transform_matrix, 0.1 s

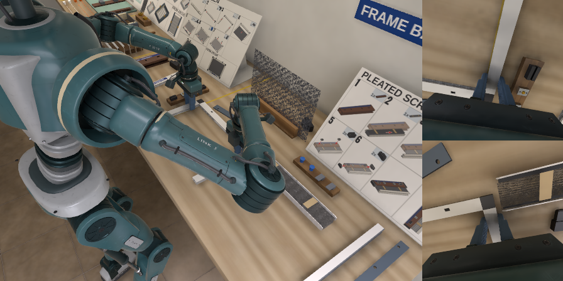R 395 -278 863, 1 0 -100, -21 -98 0, 24. L 461 32 865, 0 0 -100, 23 97 0, 23. Base. Camera -141 -665 1577, 51 50 -70, 70 -71 1
right matrix: 0.978 -0.208 0.008 0.395 -0.208 -0.978 0.001 -0.278 0.008 -0.003 -1.000 0.863; gripper: 0.024
left matrix: -0.973 0.229 0.004 0.461 0.229 0.973 0.000 0.032 -0.003 0.001 -1.000 0.865; gripper: 0.023
base: 0.000 0.000 0.000

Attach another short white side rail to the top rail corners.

right matrix: 0.976 -0.216 0.014 0.395 -0.216 -0.976 -0.005 -0.278 0.015 0.001 -1.000 0.863; gripper: 0.000
left matrix: -0.975 0.220 0.004 0.461 0.220 0.975 0.000 0.032 -0.003 0.001 -1.000 0.864; gripper: 0.000
